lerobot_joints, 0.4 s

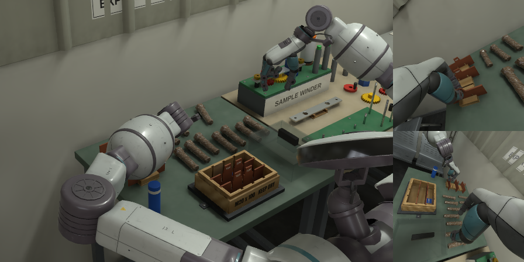R joints 126 64 -59 89 108 -87 -30, 756 -388 252, 1 0 -100, 51 86 0, 34, tips 22 21 153, 22 95 155, 8 55 93. L joints 139 33 -99 101 56 -78 83, 867 54 83, 9 2 -100, -98 -17 -9, 0, tips 21 -47 153, 25 -66 155, 9 -54 91. Torso joints 242. Base. Camera -321 857 1126, 64 -54 -55, -63 -78 3
{"right_j1.pos": 125.9, "right_j2.pos": 63.5, "right_j3.pos": -58.7, "right_j4.pos": 88.8, "right_j5.pos": 108.5, "right_j6.pos": -87.5, "right_j7.pos": -30.2, "right_grip.pos": 28, "right_thumb_x.pos": 21.6, "right_thumb_y.pos": 20.7, "right_thumb_z.pos": 153.4, "right_index_x.pos": 22.0, "right_index_y.pos": 95.0, "right_index_z.pos": 155.0, "right_middle_x.pos": 8.5, "right_middle_y.pos": 54.6, "right_middle_z.pos": 93.0, "left_j1.pos": 138.8, "left_j2.pos": 32.9, "left_j3.pos": -98.7, "left_j4.pos": 100.5, "left_j5.pos": 56.4, "left_j6.pos": -77.6, "left_j7.pos": 82.6, "left_grip.pos": 0, "left_thumb_x.pos": 21.3, "left_thumb_y.pos": -46.6, "left_thumb_z.pos": 153.0, "left_index_x.pos": 25.1, "left_index_y.pos": -65.8, "left_index_z.pos": 155.4, "left_middle_x.pos": 8.9, "left_middle_y.pos": -54.4, "left_middle_z.pos": 90.8, "t1.pos": 241.8, "forward.pos": 0.0, "left.pos": 0.0, "turn_left.pos": 0.0}

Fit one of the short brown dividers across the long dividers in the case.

{"right_j1.pos": 125.9, "right_j2.pos": 63.5, "right_j3.pos": -58.7, "right_j4.pos": 88.8, "right_j5.pos": 108.5, "right_j6.pos": -87.5, "right_j7.pos": -30.2, "right_grip.pos": 28, "right_thumb_x.pos": 21.7, "right_thumb_y.pos": 20.6, "right_thumb_z.pos": 153.5, "right_index_x.pos": 21.9, "right_index_y.pos": 95.2, "right_index_z.pos": 155.0, "right_middle_x.pos": 8.4, "right_middle_y.pos": 54.7, "right_middle_z.pos": 92.4, "left_j1.pos": 139.2, "left_j2.pos": 33.0, "left_j3.pos": -98.3, "left_j4.pos": 100.5, "left_j5.pos": 56.9, "left_j6.pos": -78.0, "left_j7.pos": 82.2, "left_grip.pos": 0, "left_thumb_x.pos": 22.8, "left_thumb_y.pos": -60.9, "left_thumb_z.pos": 148.1, "left_index_x.pos": 27.6, "left_index_y.pos": -51.0, "left_index_z.pos": 150.4, "left_middle_x.pos": 8.9, "left_middle_y.pos": -54.0, "left_middle_z.pos": 84.2, "t1.pos": 241.8, "forward.pos": -0.1, "left.pos": 0.2, "turn_left.pos": 0.0}
